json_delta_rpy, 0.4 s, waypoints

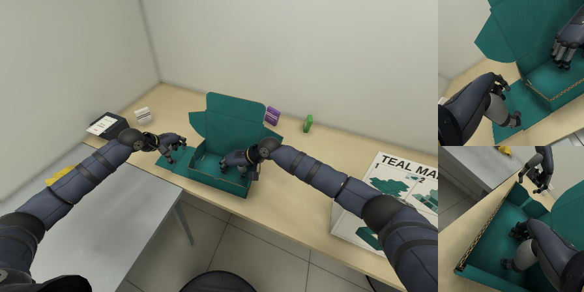R 526 -7 17, 1 0 -100, 30 95 0, 54, tips 14 12 124, 21 80 125, 4 82 125, -13 83 121, -27 85 109. L 560 215 71, 3 -20 -98, -93 36 -11, 34, tips 16 -13 120, 15 -80 117, 6 -43 74, -10 -40 66, -21 -39 59. Base. Head 6 49. Camera 123 9 644, 65 7 -75, 10 -99 0

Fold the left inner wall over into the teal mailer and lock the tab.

{"right": {"position": {"x": 3.2, "y": -0.6, "z": -2.1}, "grip": 0.58, "thumb": {"thumb_x": 1.8, "thumb_y": -0.5, "thumb_z": 0.4}, "index": {"index_x": 0.4, "index_y": 2.0, "index_z": 0.6}, "middle": {"middle_x": 0.0, "middle_y": 0.4, "middle_z": 0.5}, "ring": {"ring_x": 0.1, "ring_y": -0.3, "ring_z": -0.1}, "little": {"little_x": 0.1, "little_y": 0.2, "little_z": 0.0}}, "left": {"position": {"x": 2.6, "y": -0.2, "z": -2.2}, "rotation": {"roll": 0.0, "pitch": 0.3, "yaw": 0.1}, "grip": 0.24, "thumb": {"thumb_x": 0.3, "thumb_y": -5.2, "thumb_z": -12.9}, "index": {"index_x": 0.9, "index_y": 7.1, "index_z": -8.7}, "middle": {"middle_x": 0.0, "middle_y": -0.1, "middle_z": 0.5}, "ring": {"ring_x": -0.1, "ring_y": -0.1, "ring_z": 0.5}, "little": {"little_x": 0.2, "little_y": -0.1, "little_z": 0.6}}, "head": {"pan": -0.1, "tilt": -0.2}}
